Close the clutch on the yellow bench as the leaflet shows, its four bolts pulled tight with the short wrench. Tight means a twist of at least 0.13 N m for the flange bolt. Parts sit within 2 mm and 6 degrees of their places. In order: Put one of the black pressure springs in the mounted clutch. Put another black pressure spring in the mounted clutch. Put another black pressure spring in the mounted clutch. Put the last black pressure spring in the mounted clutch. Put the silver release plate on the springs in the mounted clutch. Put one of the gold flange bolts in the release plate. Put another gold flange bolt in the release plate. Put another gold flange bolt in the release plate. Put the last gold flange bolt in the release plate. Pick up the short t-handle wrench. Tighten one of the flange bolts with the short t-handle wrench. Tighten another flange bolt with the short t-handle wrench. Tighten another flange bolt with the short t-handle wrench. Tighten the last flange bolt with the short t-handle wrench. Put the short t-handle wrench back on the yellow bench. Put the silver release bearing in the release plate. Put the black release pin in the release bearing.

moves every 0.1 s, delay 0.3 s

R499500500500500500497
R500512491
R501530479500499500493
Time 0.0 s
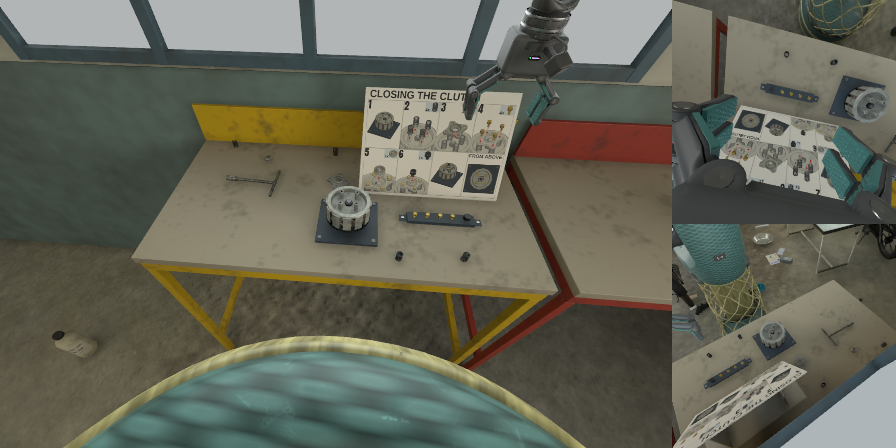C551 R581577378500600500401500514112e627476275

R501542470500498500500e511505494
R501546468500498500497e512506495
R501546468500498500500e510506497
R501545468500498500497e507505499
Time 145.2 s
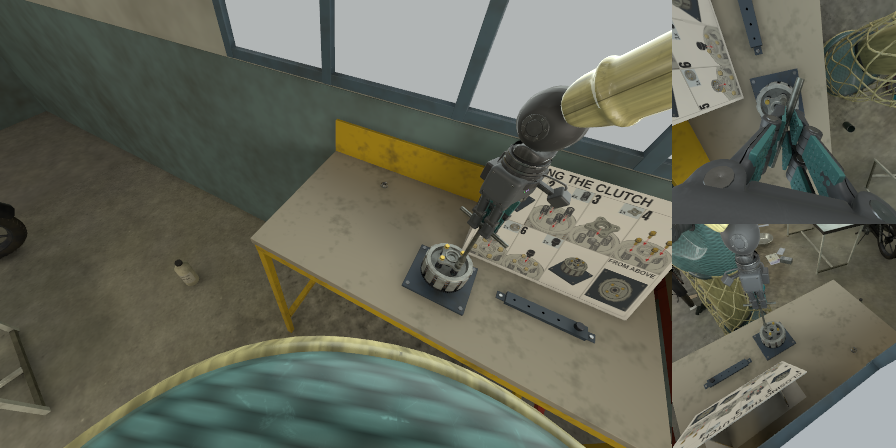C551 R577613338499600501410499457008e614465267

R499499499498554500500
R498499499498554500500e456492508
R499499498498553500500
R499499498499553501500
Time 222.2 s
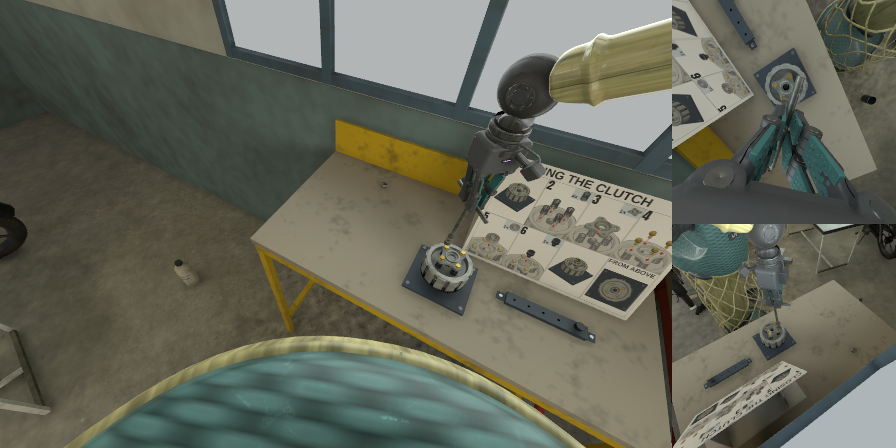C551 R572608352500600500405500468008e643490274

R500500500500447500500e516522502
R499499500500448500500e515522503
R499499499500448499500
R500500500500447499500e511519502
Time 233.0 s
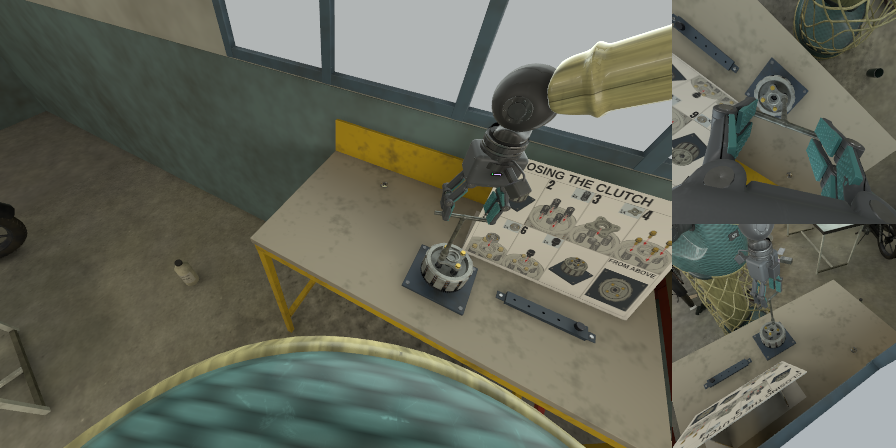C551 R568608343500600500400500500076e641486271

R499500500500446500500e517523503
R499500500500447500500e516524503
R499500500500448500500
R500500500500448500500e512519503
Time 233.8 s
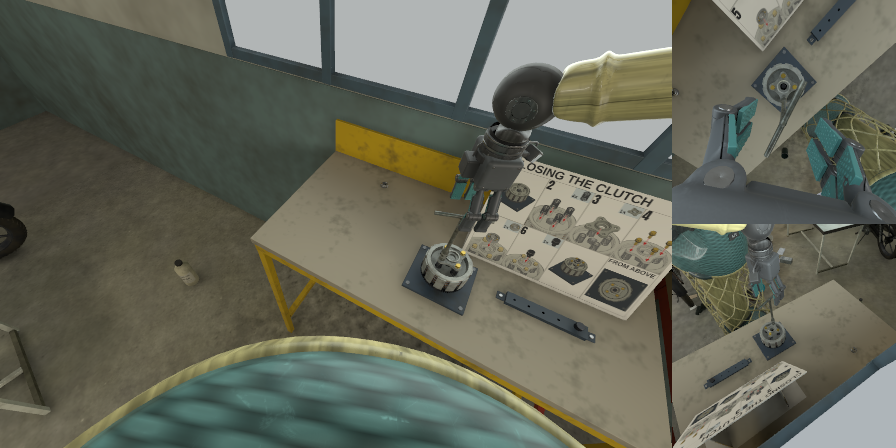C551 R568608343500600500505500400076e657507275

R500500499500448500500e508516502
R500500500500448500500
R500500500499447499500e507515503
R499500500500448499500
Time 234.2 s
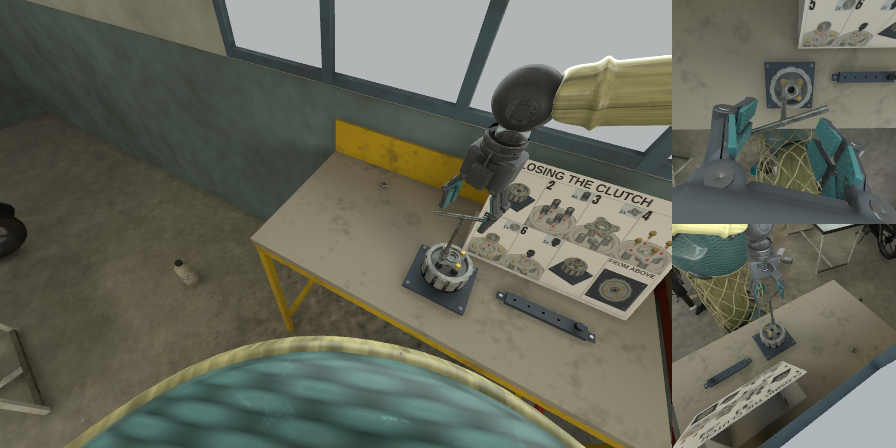C551 R568608343500600500575500434076e661514276

R499500500500448500500e506514502
R500500500500448500500
R500500500499456500500
R499500500500476500500e502506501
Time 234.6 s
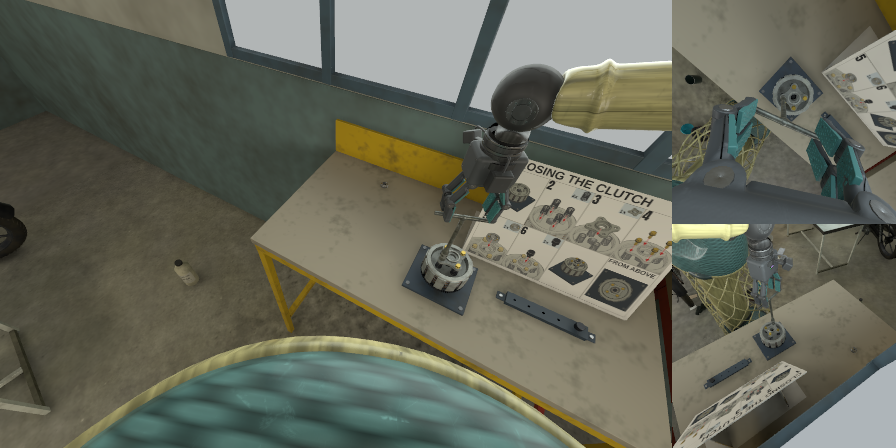C551 R568608343500600500600500507076e664521277

R499500500500493500500
hold
hold
R499507500500492500500
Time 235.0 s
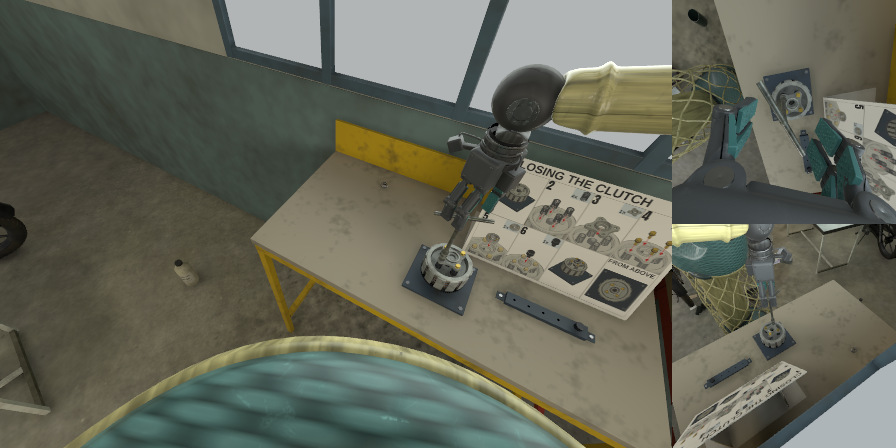C551 R568608343500600500583500555076e666525277

R499514501500488500460
R499511501500510500460
R499504501500537500460e497495501
R499500499500549500460e496492500
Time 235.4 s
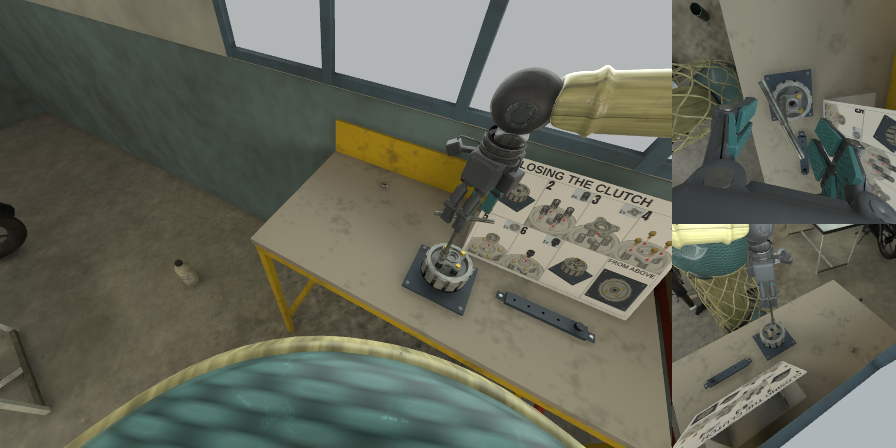C551 R568610343500600500579500561076e666525278

R499499499500552500460
R499499500501552500500e495488499
R499500500501552500500
R500500501500551500500e495489498
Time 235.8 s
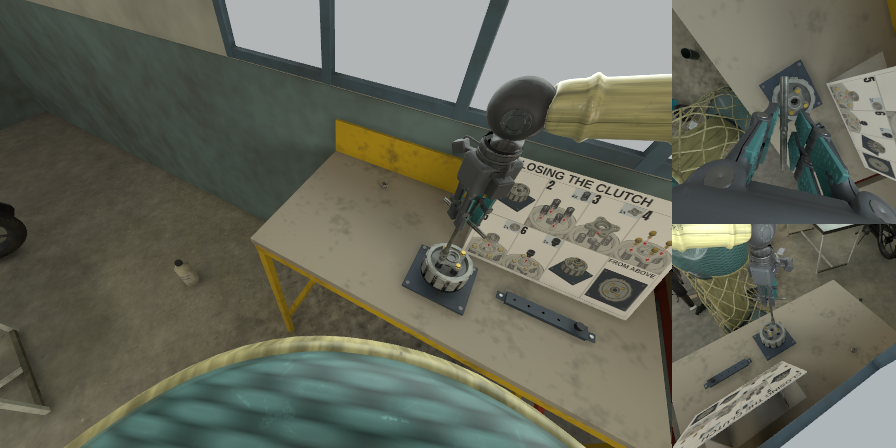C551 R568612343500600500599500513021e665524279

R500500501500551500500
R499500500501552500500e494487498
R499500500501551500500
R500500500500551500500
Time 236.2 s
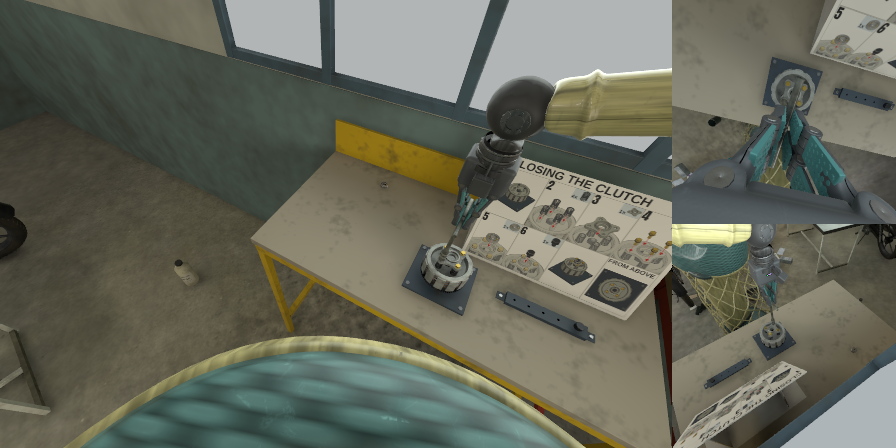C551 R568612343500600499580500439008e663519278

R500500500500551500500e492486498
R499500500500552500500
R499500500500553500500e490483498
R499499500500554500500
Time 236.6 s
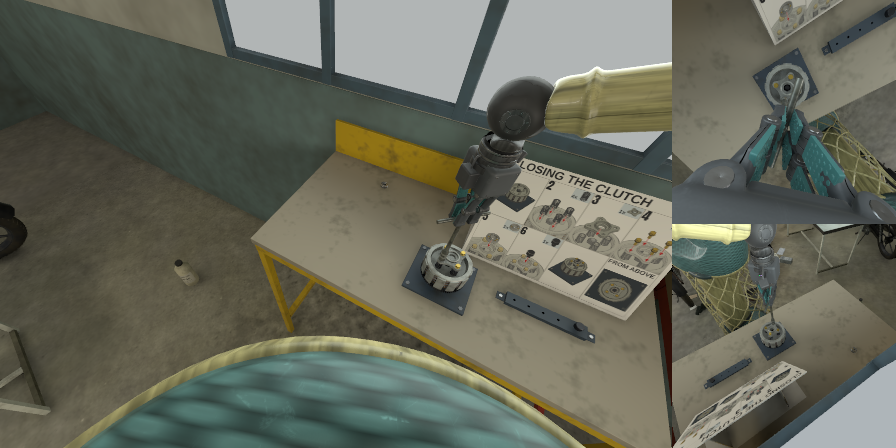C551 R568612343500600500514500401008e659512277

R499499500500554500500e487481498
R499499500500554500500
R499499500501554500500e485479498
R499499500501554500500
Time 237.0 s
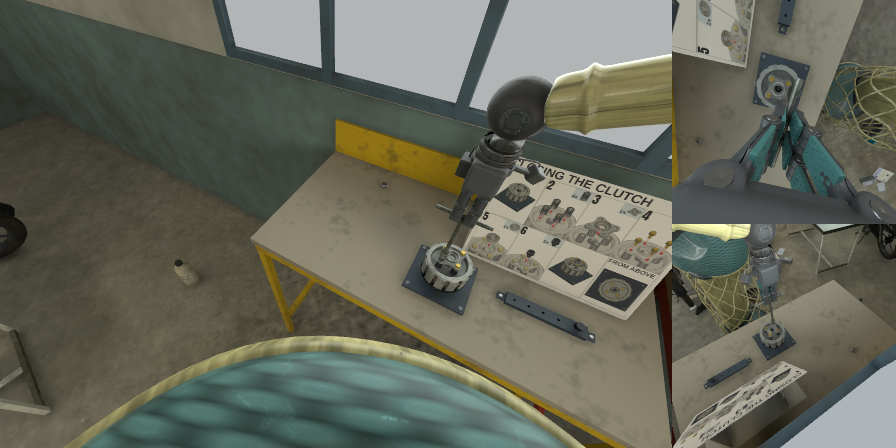C551 R568612343500600500438500421008e655505276

R499499500500554500500e480476497
R499499500500554500500
R499499500500554500500e475474497
R499499500500554500500
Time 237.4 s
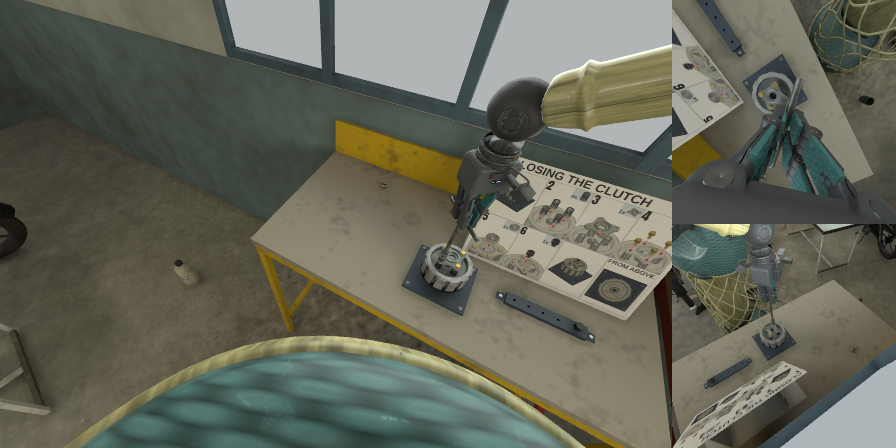C551 R568612343500600500400500490008e648496276

R499499499500553500500e469472498
R499499499500554500500e466472498
R499499499500554500500e462471499
R499499499500554500500e459472500
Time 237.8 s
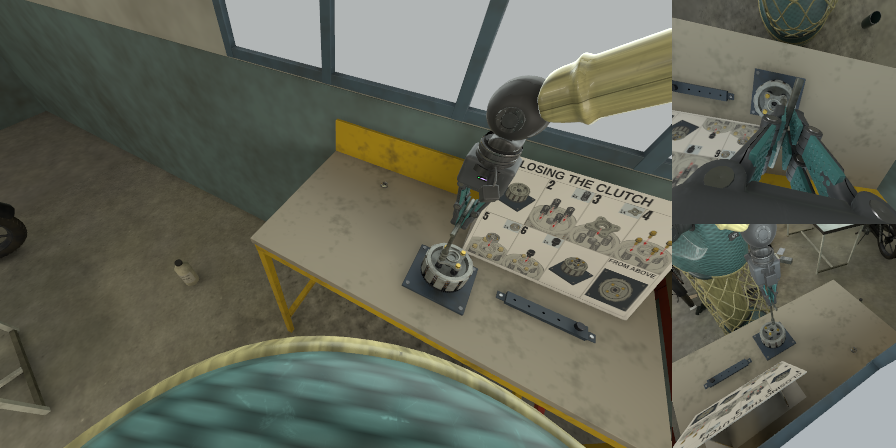C551 R568612343500600500419500558008e637484274

R499499499500553500500
R499499500500543499510e461479500
R499499500499522499507
R500499500499506499500
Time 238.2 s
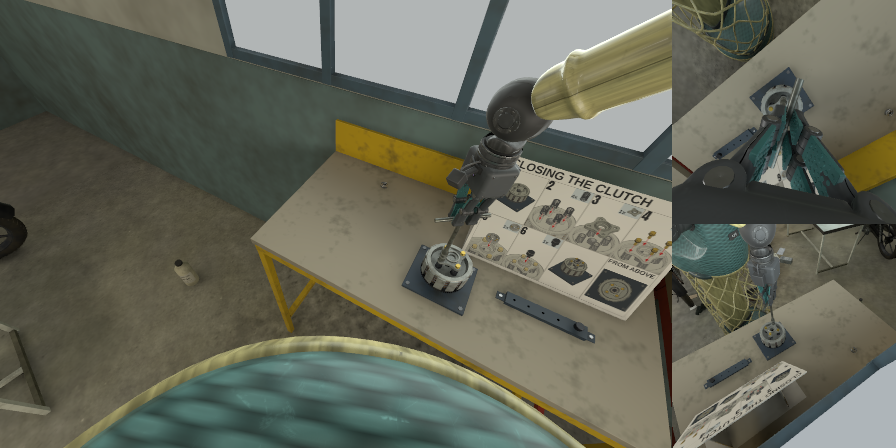C551 R568613343499600500497500600008e621472274

hold
R500496500500496499540
R499486500500488500540
R499483500500476500540
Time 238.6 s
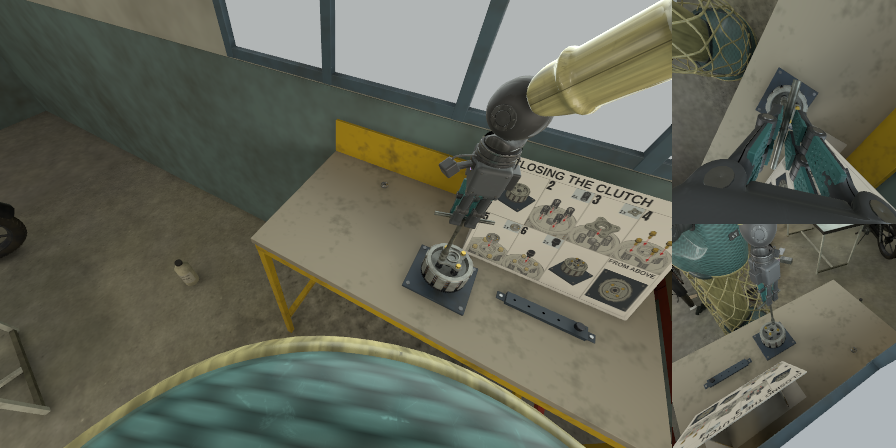C551 R568612343500600500527500596015e611467273

R501490499500460500540e538518493
R501499500500449500500e545528500
R501501502500445500500e545532502
R500500501500445500500
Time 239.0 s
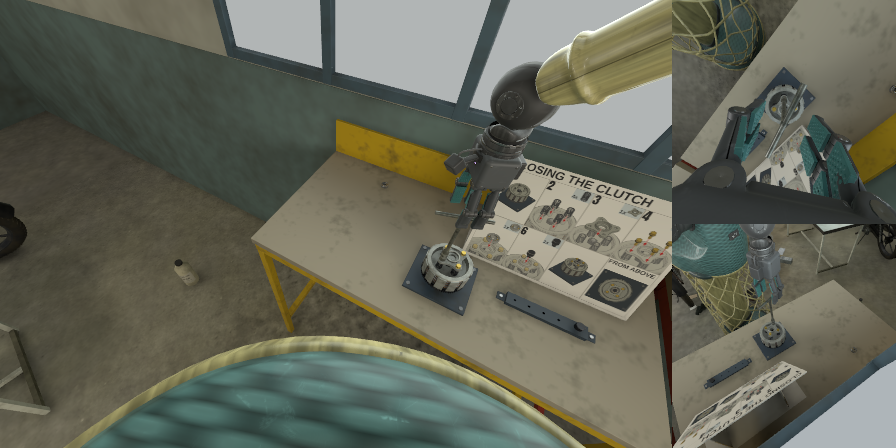C551 R568607343500600500500500600061e616468270

R499500500500445500500e535530503
R499500499500445500500e533531504
R500500500500445500500e530530504
R500501501500446500500e525528504
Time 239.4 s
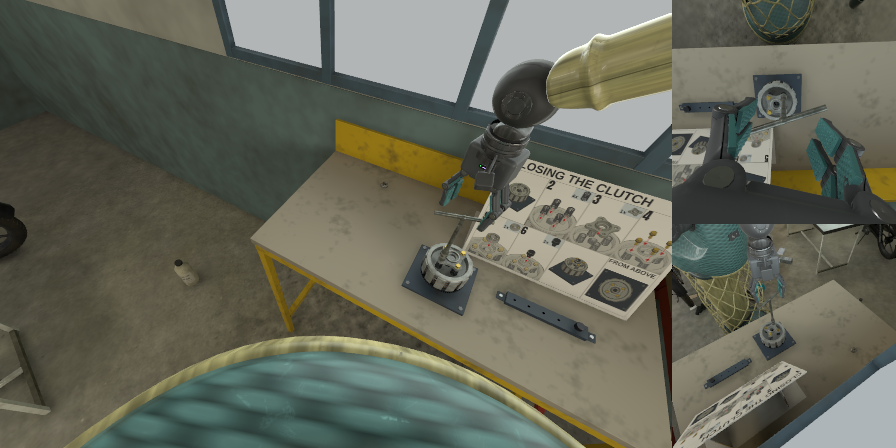C551 R568607343500600500427500568076e634480270

R499500500500446500500e521527504
R499500500500445499500
R499500500500446499500e517523504
R499500500500447500500
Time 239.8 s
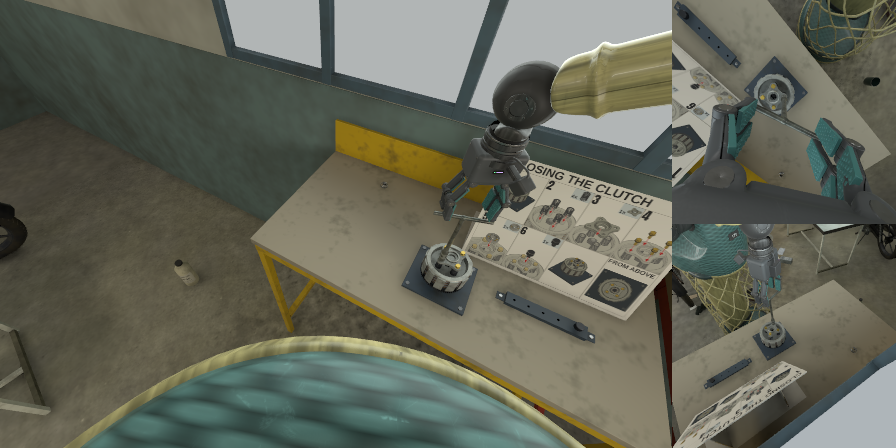C551 R567607343499600500400499491076e647493272

R500500500499448500500e515521503
R500500500500448500500
R499500500500448500500e512519502
R499500500500448499500
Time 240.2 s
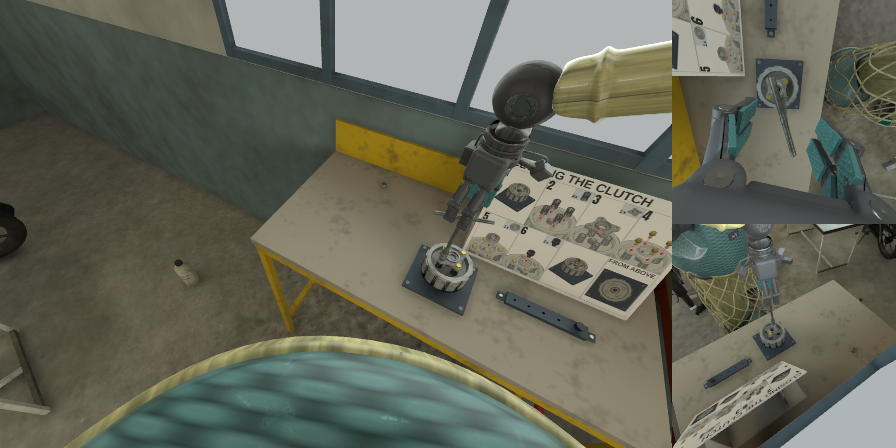C551 R567607343500600500438500421076e655503274

R500500500500448500500e508517503
R500500500500448500500
R500500500500448500500e507516503
R499500500500448499500
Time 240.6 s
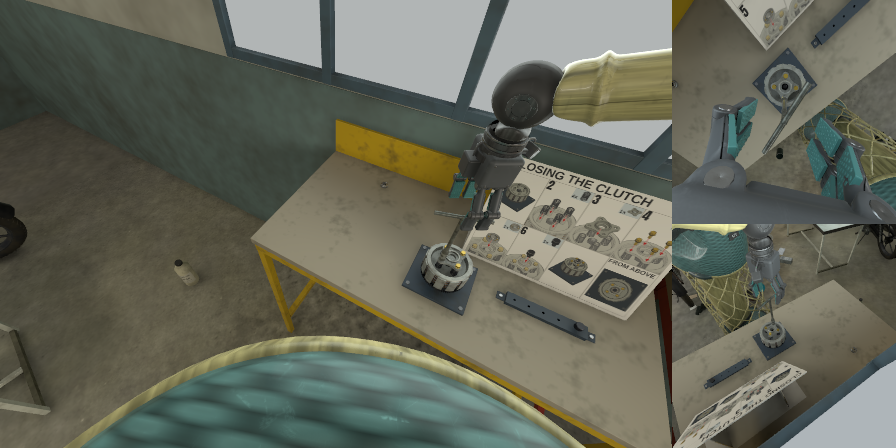C551 R568607343500600500513500401076e659511275

R499500500500448500500e507515502
R499500500499448500500
R500500500500448499500e506514503
R500500500500447499500
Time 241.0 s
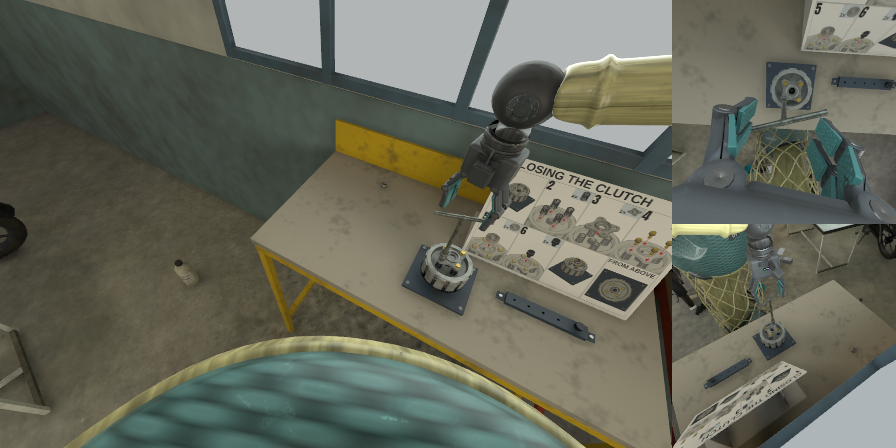C551 R567607343500600500580500439076e663517277

R500500499500447500500e504514502
R499500500499448500500
R499500500500462500500
R499500500500483500500
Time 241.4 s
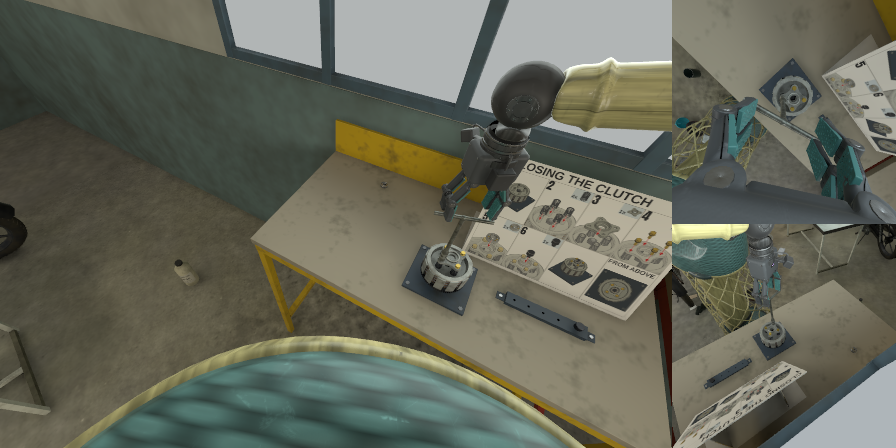C551 R568607343501600500599499515076e665523278

R499500500500496500500
hold
hold
R500506499500495500500e502507502
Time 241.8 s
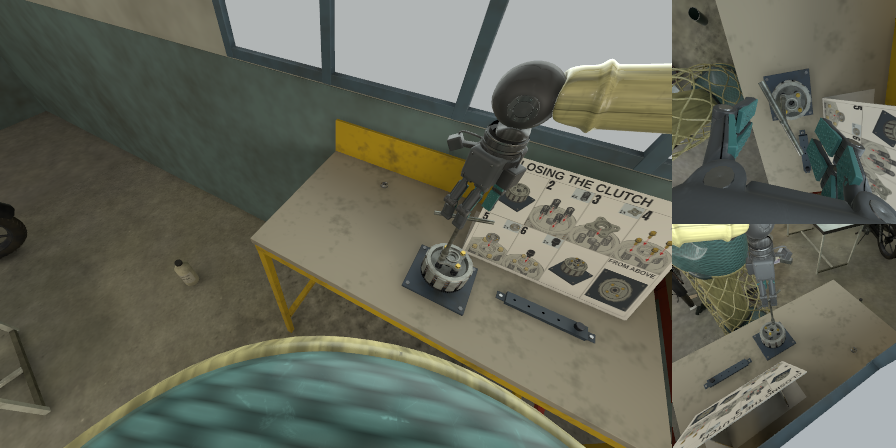C551 R568607343500600500583500556076e666526278

R500515499500487500460
R500516499500501500460
R499508499500528500460
R499501500500546500460e497493500
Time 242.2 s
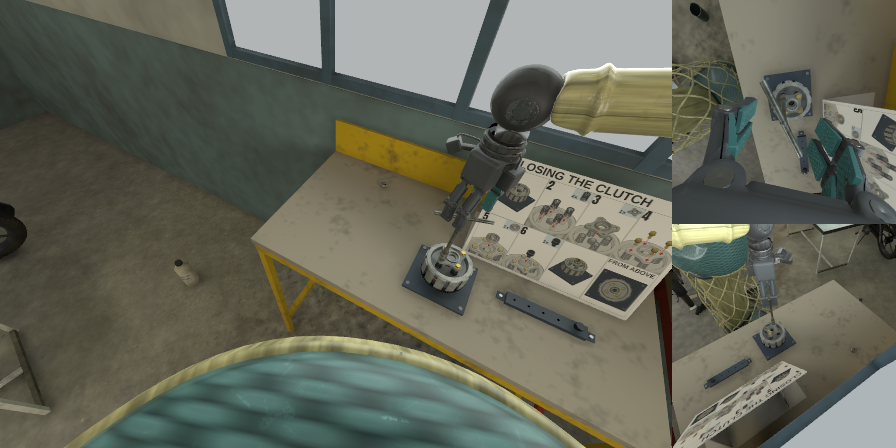C551 R568609343500600500579500561076e667528279

R498499500500551500467
R499499500501552500500e496490498
R500499500501552500500
R500499500500551500500e496490498
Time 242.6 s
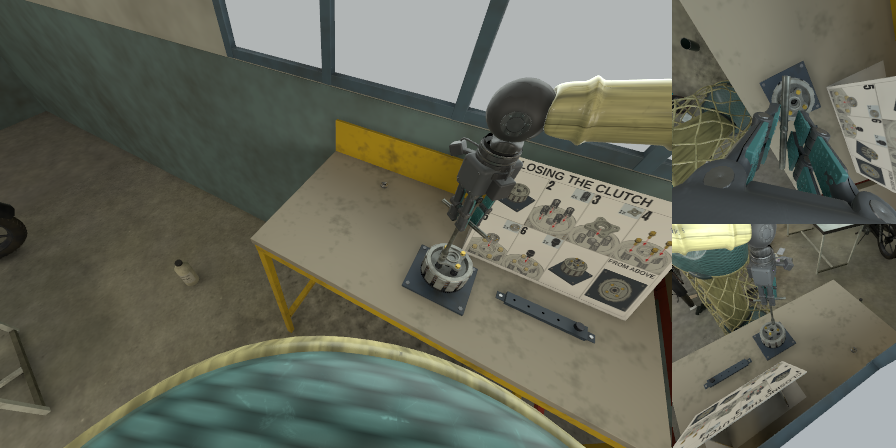C551 R568613343500600500595500531022e666527279

R499499500500551500500
R499499500501551500500e495488498
R499499500501552500500
R499499500501552500500e495487498
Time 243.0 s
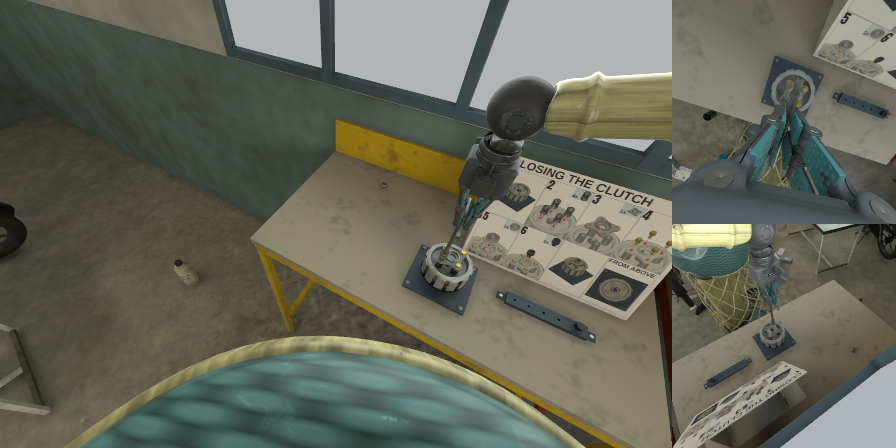C551 R568612343500600499585500447008e664523279

R499499500500551500500
R499499500500551500500e493487499
R499499499500551500500
R499499499501551500500e492485497
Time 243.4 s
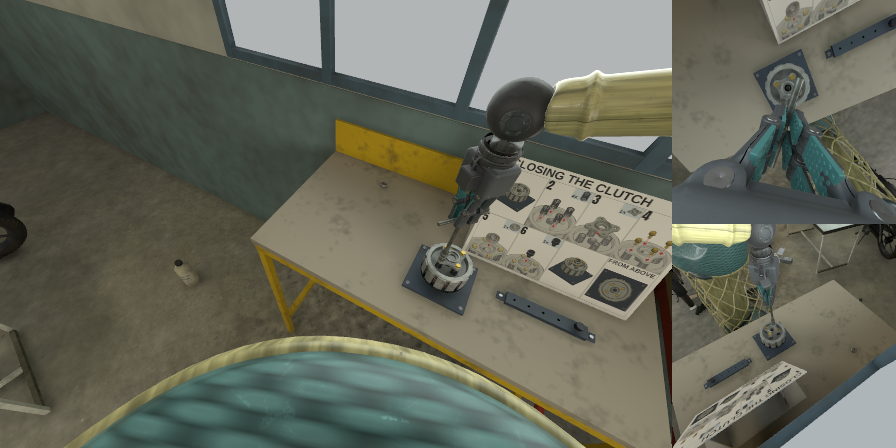C551 R567613343500600500522500403008e662517278

R499499500500552500500
R499499500500552500500e490483498
R499499500500552500500
R499499500500553500500e488481498
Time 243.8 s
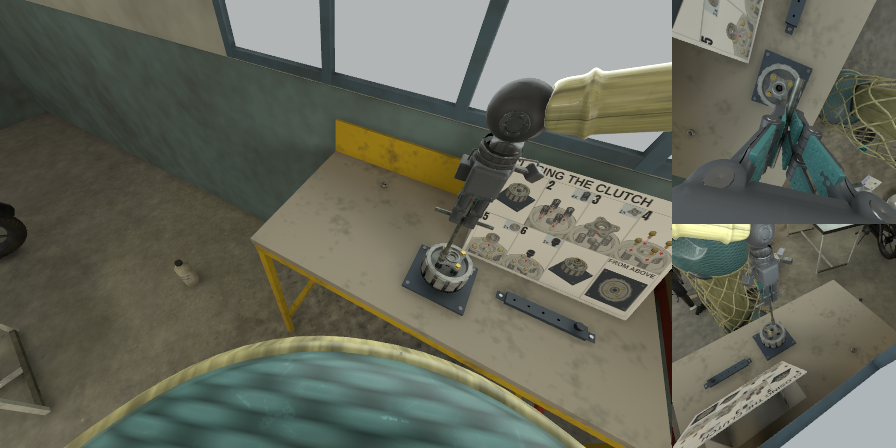C551 R567613343500600500448500415008e659511277

R499499500500554500500
R500499500500554500500e484478497
R499499500500554500500
R499499499500554500500e481476497
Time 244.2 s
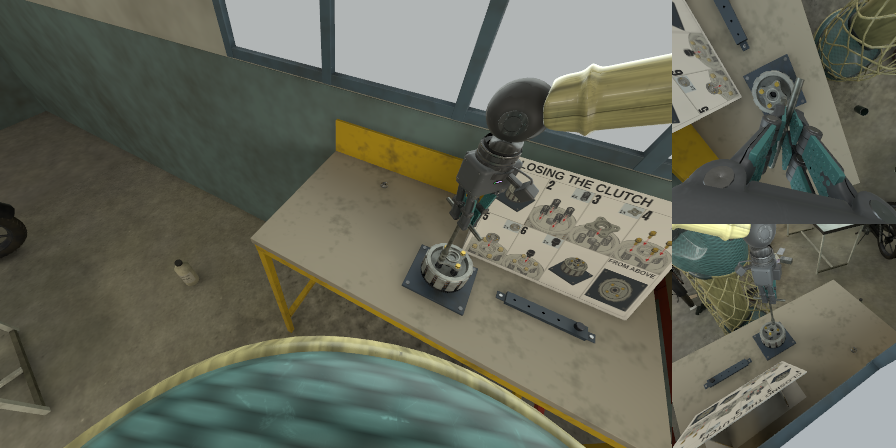C551 R567613343500600500402500478008e653503276

R499499499500554500500
R500499499500554500500e476474498
R499499499500554500500
R499499500500554500500e469473498
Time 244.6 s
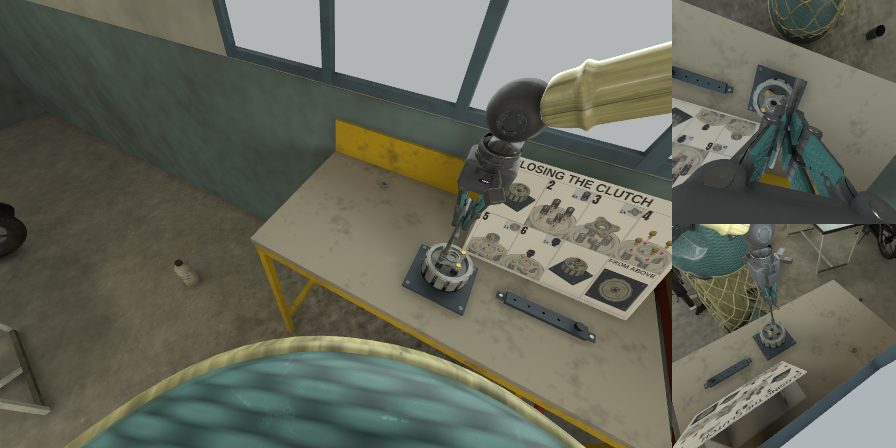C551 R567613343500600501417500556008e645493275

R499499500500554500500
R499499499500552500510e464472498
R499498499500535499507
R500498500500514499500
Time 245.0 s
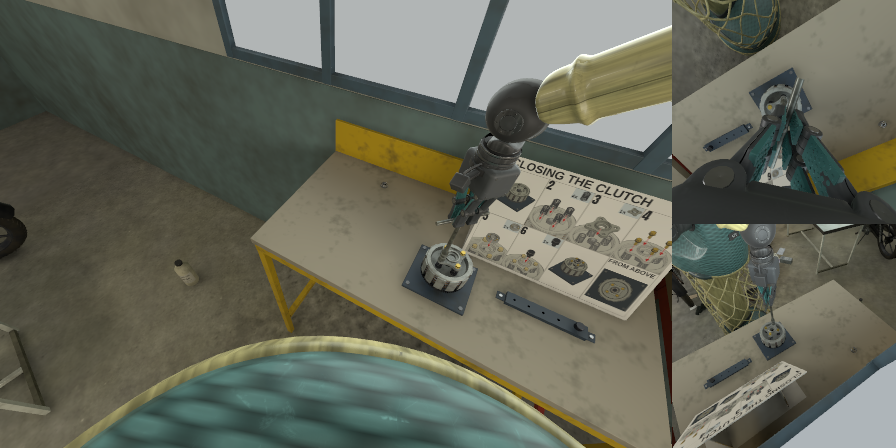C551 R568613343500600500484500599008e633481274

hold
R501500500500499500540
R500492500500493500540
R499483500500484500540e517506489
